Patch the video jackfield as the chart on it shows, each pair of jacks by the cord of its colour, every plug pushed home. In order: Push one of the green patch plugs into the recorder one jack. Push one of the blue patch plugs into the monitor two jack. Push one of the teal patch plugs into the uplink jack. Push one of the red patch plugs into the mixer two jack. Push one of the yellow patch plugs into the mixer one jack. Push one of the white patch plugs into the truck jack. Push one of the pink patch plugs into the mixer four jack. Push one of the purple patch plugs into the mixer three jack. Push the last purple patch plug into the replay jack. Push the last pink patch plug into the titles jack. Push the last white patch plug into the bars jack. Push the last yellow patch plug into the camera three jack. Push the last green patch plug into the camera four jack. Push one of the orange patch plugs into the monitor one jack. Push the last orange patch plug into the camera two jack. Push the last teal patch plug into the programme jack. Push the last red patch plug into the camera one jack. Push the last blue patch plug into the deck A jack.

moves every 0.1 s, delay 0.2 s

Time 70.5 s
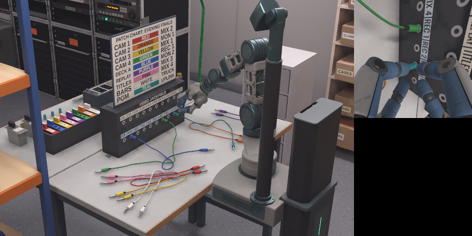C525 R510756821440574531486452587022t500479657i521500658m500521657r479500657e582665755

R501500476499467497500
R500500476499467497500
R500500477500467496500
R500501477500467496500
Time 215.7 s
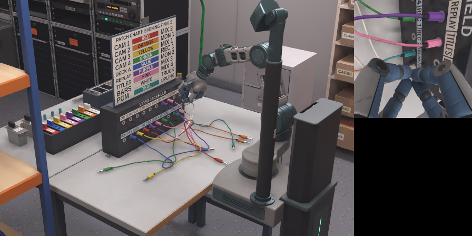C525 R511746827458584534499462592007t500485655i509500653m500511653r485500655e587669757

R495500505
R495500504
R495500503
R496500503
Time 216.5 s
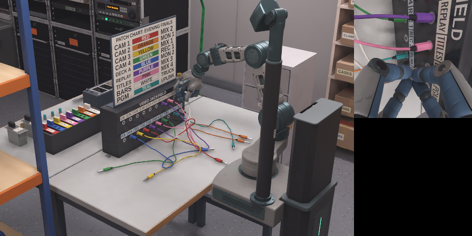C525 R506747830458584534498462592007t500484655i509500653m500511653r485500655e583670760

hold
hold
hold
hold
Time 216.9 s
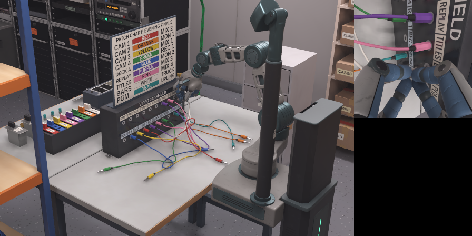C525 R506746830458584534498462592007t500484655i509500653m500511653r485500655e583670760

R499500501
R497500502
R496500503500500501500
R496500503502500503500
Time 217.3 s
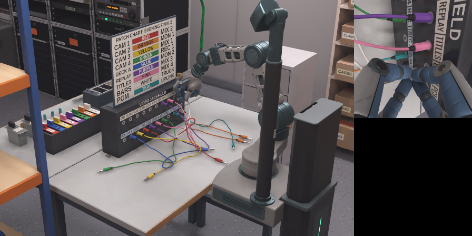C525 R506746830458584534498462592007t500484655i509500653m500511653r485500655e583671760

R496500503504500505500t500507496i492500495m500491495r513500493
R495500503505500506500t500510495i488500493m500487493r516500491
R495501504506500507500t500512494i485500491m500484491r519500489
R495501504507500508500t500515492i482500488m500481488r522500486
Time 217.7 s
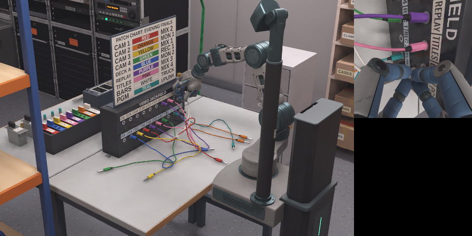C525 R505746831454581537500458591007t500484655i509500653m500510653r485500655e584670759

R494500504507500509500t500517491i480500486m500479486r525500484
R493500505506500508500t500519489i477500484m500476483r528500481
R492500506505500506500
R491500507
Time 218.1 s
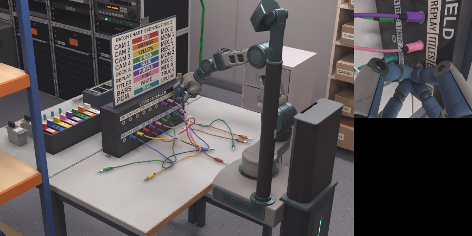C525 R504746832446572544506451587007t500484655i508500653m500509653r486500655e586670758

R489500508i478500484
R489500508
R489500508
R490501508502499502500
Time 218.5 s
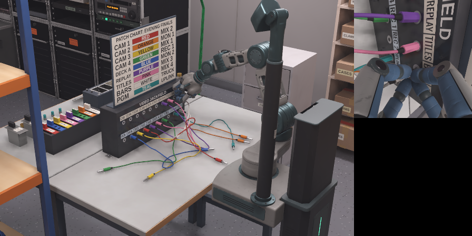C525 R502746833445570545506450586007t500484655i508500653m500510653r486500655e585670758

R493501506502499503500
hold
hold
hold
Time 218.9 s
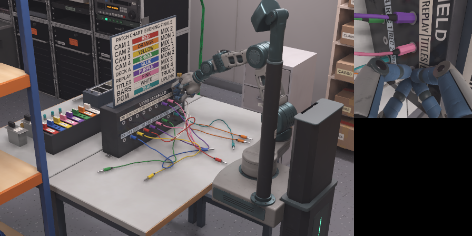C525 R501746834444569545506449586007t500484655i508500653m500510653r486500655e585671759

hold
R494502505503500503500
R493502505505500505500
R493502506505500506500
R492502506505500506500
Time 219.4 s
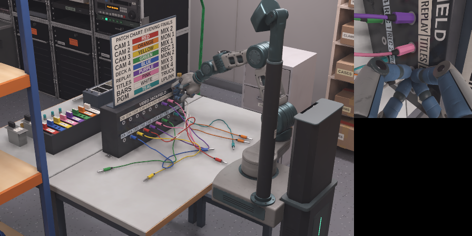C525 R501746834441566547508447584007t500484655i508500653m500510653r486500655e585671759

R492502507505500506500
R491502507504500505500
hold
R492502507502500502500
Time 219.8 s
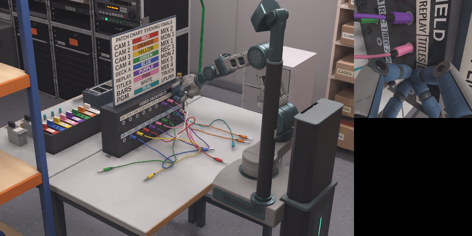C525 R501746834438561550511444582006t500484655i508500653m500509653r486500655e586671759

hold
hold
R496501503t500517490i480500486m500479485r526500483
R500499499t500509495i492500494m500491494r514500492
R504496495t500498500i507500502m500506502r499500500
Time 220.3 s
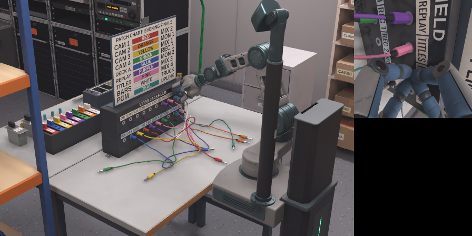C525 R501746834438560550512444582006t500484655i508500653m500509653r486500655e586671758

R509492492t500494502i514500504m500513504r492500502
R517487486t500492503i513500505r491500503
R523484482t500494503
R529481477t500498501r496500501
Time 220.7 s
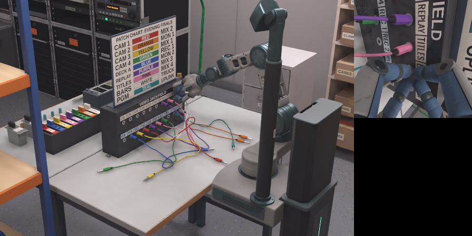C525 R505743831437559551512443581020t500479657i518500656m500519656r481500656e591669754

R533477474499500499500r499500500
R528468479497499497500i501500500
R519464488495499494500
R510474497492499490500
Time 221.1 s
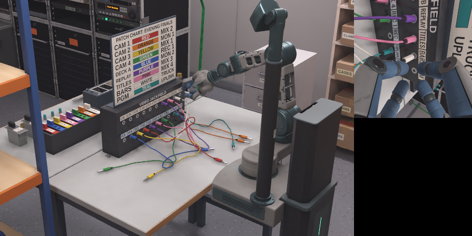C525 R517732821438560550511444582026t500477658i522500658m500522657r477500657e604665741

R505487502491499488500
R503495503492499490500
R502498502494499493500
R501499501497500496500
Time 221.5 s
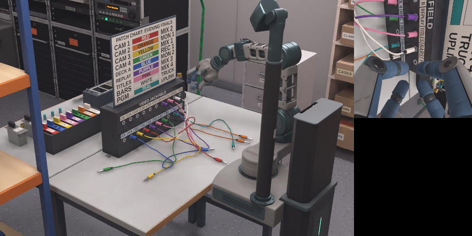C525 R521725821447575541502453588026t500477658i523500658m500522657r477500657e604665741

R500500501499500498500
hold
hold
R497503501501500502500
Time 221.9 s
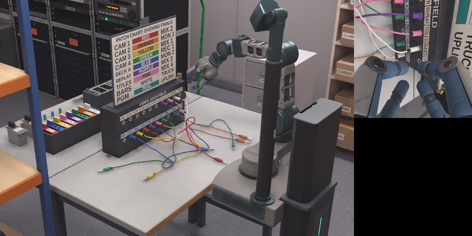C525 R521725821449577540501455589026t500477658i523500658m500522657r477500657e602665743

R493507503503500504500
R489511506505500506500
R486515509506500507500
R482519511508500510500
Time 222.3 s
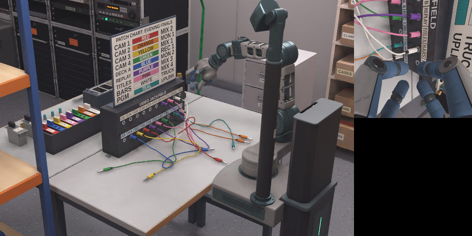C525 R518728822446572542503451587026t500477658i523500658m500522657r477500657e602665743

R479522512509500512500e490507513
R481522511508500510500
R485519508507500508500
R489516506504500505500
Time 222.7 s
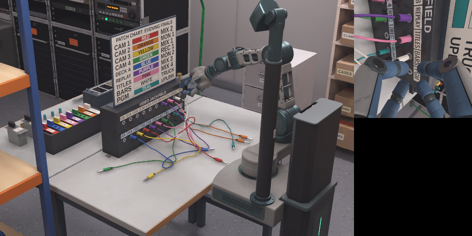C525 R510736827436559550511443582026t500477658i523500658m500522657r477500657e597668749

R494513504
R495512504
R494513505
R493512505
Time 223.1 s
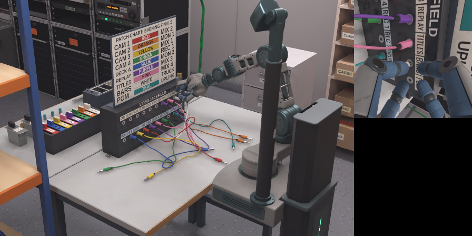C525 R506743830434555551513441580026t500477658i523500658m500522657r477500657e593669753

R495509504
R497506502
R498504502
hold
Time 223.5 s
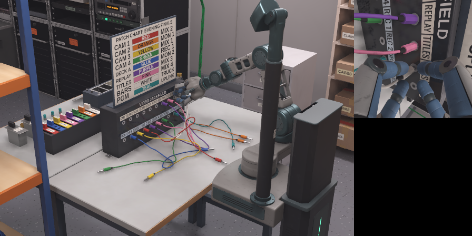C525 R504746831434555551513441580026t500477658i523500658m500522657r477500657e590671756

hold
Ri495500500m500496501r505500500
Rm500496500
Ri495500500m500495500r505500500
Rt500501500r501500500
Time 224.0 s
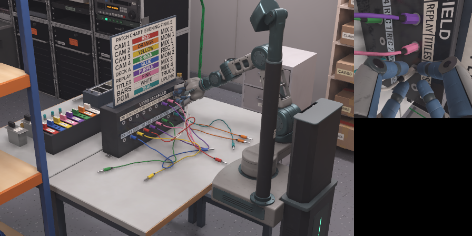C525 R504747832434555552513441580024t500477658i520500658m500520658r479500658e590671756

Rt500510496i488500493m500488494r513500493
Rt500518491i476500485m500476486r526500485
R500500500t500524486i469500478m500469478r534500477
Rt500521487i476500482m500476482
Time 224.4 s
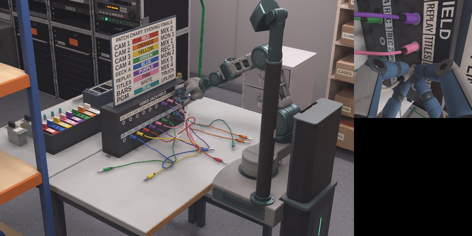C525 R504747832434555552513441580012t500480657i510500653m500510654r482500657e590671756

Rt500521488i477500483m500477483
Ri477500484
hold
Rt500516492i484500490m500484490r525500485
Rt500510495i492500495m500492495r517500491
Rt500509497i494500497m500494497r514500493
Rt500509496
hold
R498500501
R497500502
R496500503t500511495i491500495m500491495r517500491
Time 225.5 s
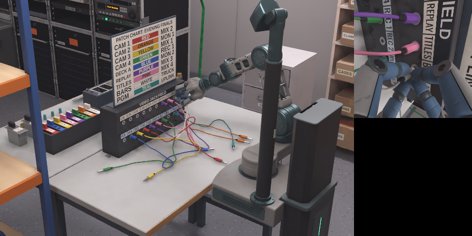C525 R504747832434555552513441580011t500480657i510500653m500510654r482500657e590671756

R494500504t500513494i488500493m500487493r520500489
R493499505t500516492i484500490m500484490r523500486
R492499506t500518491i482500488m500482488r526500484
R492500506t500520489i479500485m500479485r529500481
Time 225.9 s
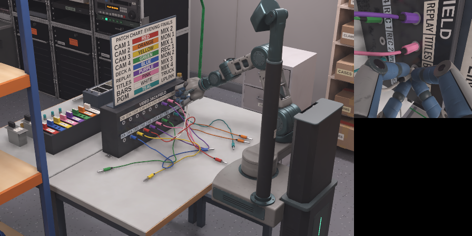C525 R503747832434555551513441580010t500480657i509500653m500510654r483500656e589671757

R493500505t500522488i477500483m500476483r532500479
R493500505t500521488i477500483
R492499506m500477483
R491499507
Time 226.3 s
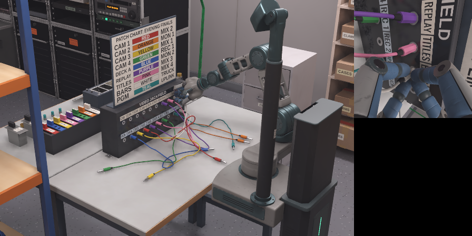C525 R502747833434556551513441580009t500480656i509500653m500509653r483500656e588672758

R490499508
hold
R490499507
hold
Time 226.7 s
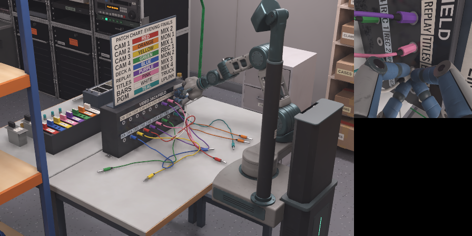C525 R502747833435556551512442580009t500480656i509500653m500509653r484500656e587672758

hold
R495500503t500511495i488500492m500488492r517500491
R500500499t500499500i501500500m500501500r501500500
R504497496t500498500i502500500m500502500r498500500
R508493492i501500500
R515488486m500499499r501500499
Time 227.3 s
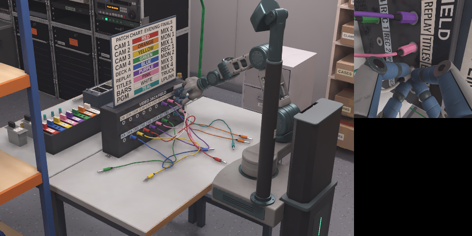C525 R502746833434555552513441580014t500478656i511500654m500511654r481500657e589671757

R522484481t500498501i506500503m500505503r501500500
R528483475500499500500t500501500i502500501m500502501r505500498
R529484469499496499500t500501501i508500503m500508503r498500501
R518488461497490496500t500502500i501500500m500501500r503500499
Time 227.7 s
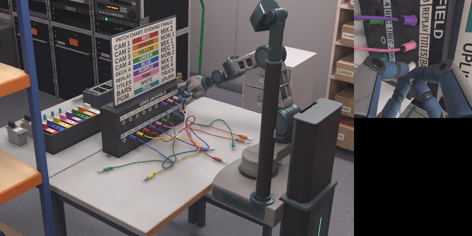C525 R510741827434554552513441579017t500477656i513500655m500514655r482500656e598667748

R503495457496484493500t500501501i506500502m500505502r496500502
R490501457495480492500t500501499i499500499m500498499r502500499
R483503459495479491500t500499500i503500501m500503501r497500501
R480503460496478491500t500500501i502500501
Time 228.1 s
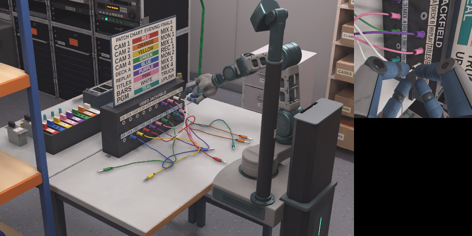C525 R515738810430560539496443582019t500479657i518500656m500518656r482500657e606665740

R479503460497478490500t500500501
R479502460498478490500m500502501
R479502460498478490500
R479501460499478490500
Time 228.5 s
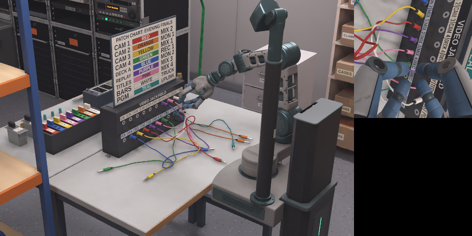C525 R507739792431571514464450579021t500479657i520500657m500519657r480500657e602665742

R479500460500478490500
R479500460500479490500
R479501460501479491500
R479503460502479491500
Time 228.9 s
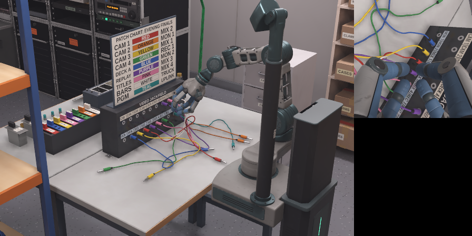C525 R498739772443582491431459560022t500479657i520500657m500520657r480500657e594666747

R479505459503479491500e470505509
R478507459504479491500e466507506
R479510460504479492500
R480515461505480492500
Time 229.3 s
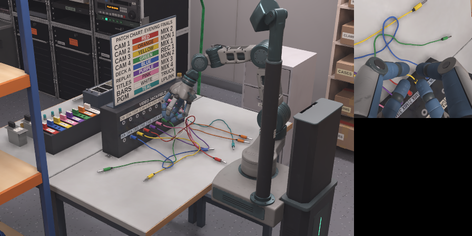C525 R491741757457588480413466537022t500479657i520500657m500520657r480500657e582668750

R480519462505480493500
R482521464505482494500
R485522469505484495500
R488519474504487496500
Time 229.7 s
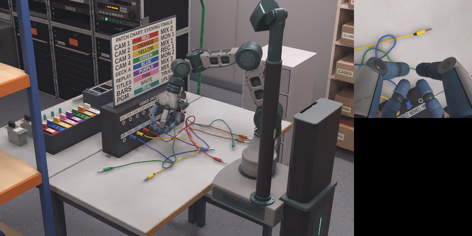C525 R483748740474594476403475507022t500479657i520500657m500520657r480500657e566670750

R490515480504490497500
R493511486503493499500
R496507490502496499500
R498503495
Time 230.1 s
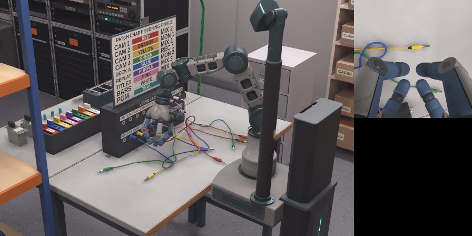C525 R478756730484596479403481488022t500479657i520500657m500520657r480500657e556672747

R499501499500499500500
hold
hold
R499504498498501502500
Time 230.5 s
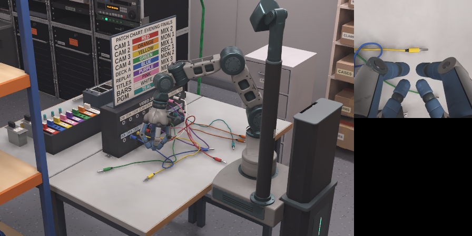C525 R477757728485597479403482485022t500479657i520500657m500520657r480500657e555673747

R498509496495501504500
R499515494492501505500
R498520492490501507500
R497527490487502510500e502511506
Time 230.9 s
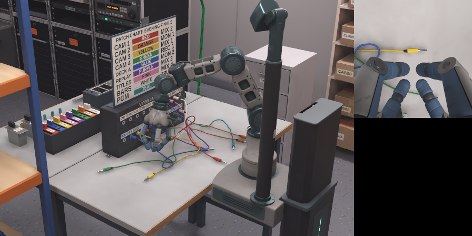C525 R477760727481595475403478487022t500479657i520500657m500520657r480500657e555673748

R497532489486502511500
R498532490487502510500
R497530492490502508500
R499526496494501505500
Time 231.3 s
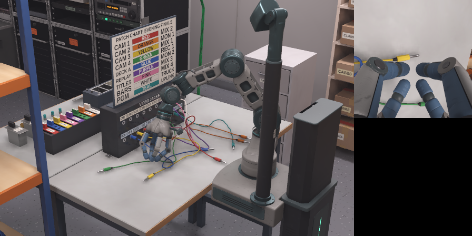C525 R475771722469586459407464495022t500479657i520500657m500520657r480500657e554678750

R501521499
R500515500
R500511500
R500507500
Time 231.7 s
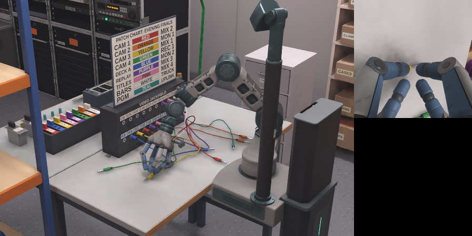C525 R475782721463581454409458499022t500479657i520500657m500520657r480500657e550683752

R500505500
R500503500
hold
hold
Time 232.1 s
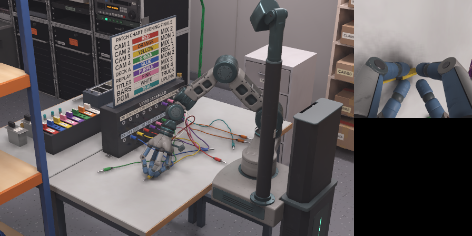C525 R475784721463581454409458499022t500479657i520500657m500520657r480500657e549684752

Ri496500500m500495500r499500500
hold
Ri496500500
Rt500504498i495500497m500494496r507500497
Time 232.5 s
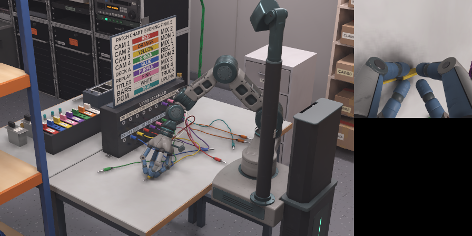C525 R475784721463581454409458499020t500479657i519500657m500519658r480500657e549684752

Rt500513494i483500490m500483489r520500490
Rt500521488i472500481m500472480r531500481
Rt500521487i474500481m500474481r531500479
Rt500519489m500477484r528500481
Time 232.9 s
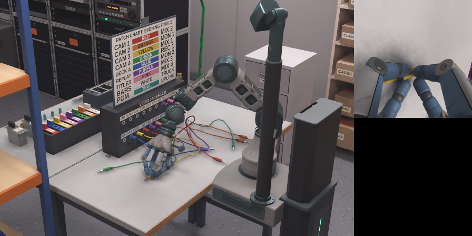C525 R475784721464581454409458499008t500482656i510500654m500510653r483500656e549684752

Rt500516491i480500486m500480487r525500484
Rt500510495i487500492m500488493r517500490
Rt500506498i494500497m500494497r511500495
hold
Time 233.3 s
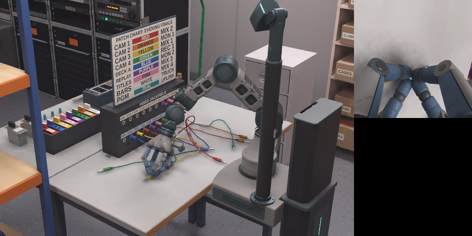C525 R475784721463581454409458499005t500484655i510500653m500509653r485500655e549684752

hold
R500497500t500508496i489500494m500490494r515500492
R500493500t500511494i486500491m500487491r518500489
R500484500i485500491m500486491
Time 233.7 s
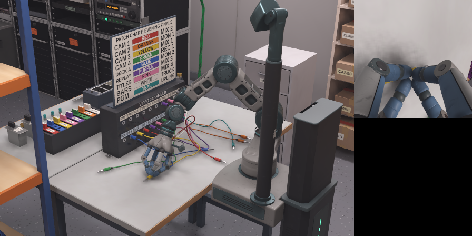C525 R475784721463581454409458499006t500484656i510500654m500509653r485500655e550683752

R500474500500501500500r519500488
R500464500500503500500t500509495i489500493m500489494r515500491
R500457501500505500500t500506497i493500496m500494497r511500494
R501451506500510499500t500507496i491500495m500492495r513500493
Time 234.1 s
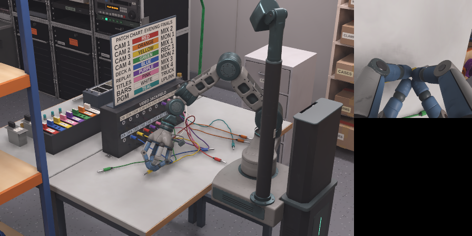C525 R475774721462581455409458501005t500484655i510500653m500509653r485500655e555679751

R502449512500514499500
R503451517500518500500t500510495i488500493m500488493r516500491
R504455520500520500500t500512493i484500490m500485490r519500488
R504462523500523499500t500514492i481500487m500482488r522500485
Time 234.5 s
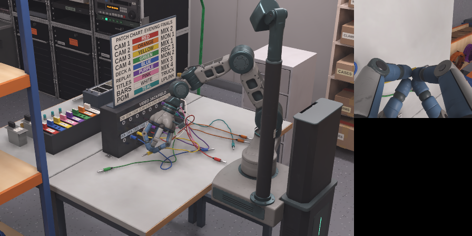C525 R475750727453581464412458522005t500484655i510500654m500509653r485500655e568670749

R504469525501526499500t500516491i479500485m500480486r525500483
R503478527501528499500t500518489i476500482m500477483r528500480e525497490
R504486528500529499500i477500483
R504493529500530499500
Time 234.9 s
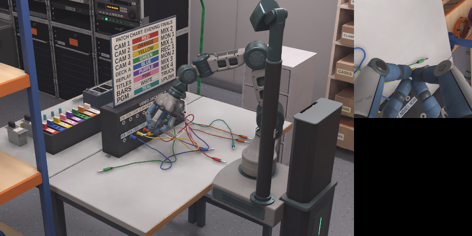C525 R477739737445582482423459549005t500484655i509500653m500508653r485500655e581667745

R503498530501530499500
R503500530501530499500
R504501530500531499500
R504503530500531499500
